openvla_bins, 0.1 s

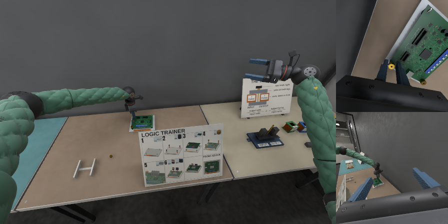R 397 -212 659, -87 -28 41, 47 -75 47, 110. L -264 26 1046, 0 74 67, 39 62 -68, 22. Base. Camera 766, 0 -74 -68

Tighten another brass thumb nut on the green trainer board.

128 128 128 128 128 128 255 128 128 128 127 103 105 51 128 128 128
